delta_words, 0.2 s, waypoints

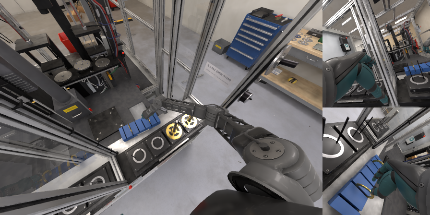R -105 799 414, -9 95 31, -82 11 -57, 21, tips 14 27 124, 23 63 128, 3 63 126, -13 62 122. L -141 707 -186, -33 74 59, 67 62 -41, 96, tips 15 12 123, 21 -106 124, 4 -106 125, -13 -107 122. Base. Camera 986, 0 85 53, 100 0 0

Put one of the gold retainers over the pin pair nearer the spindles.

R left 3 down 16 away 5 tipnear 7 cw 5 tipleft 3 open 13t500495500i498509498m500508500r500508500 L right 0 tipaway 0i500500500m500500500 B500500500
